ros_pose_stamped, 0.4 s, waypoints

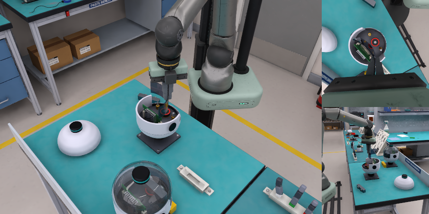R 373 -262 222, 0 0 -100, -13 99 0, 3. Base. Camera 1065 -337 799, -74 6 -67, 8 100 0
pose: {position: {x: 0.3733, y: -0.2622, z: 0.2224}, orientation: {x: -0.064, y: 0.998, z: -0.002, w: 0.002}}
gripper: {position: 0.0027}
base: {forward: 0.0000, left: 0.0000, turn_left: 0.000}

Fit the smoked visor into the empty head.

pose: {position: {x: 0.3143, y: -0.2343, z: 0.2069}, orientation: {x: -0.308, y: 0.951, z: 0.001, w: 0.000}}
gripper: {position: 0.0003}
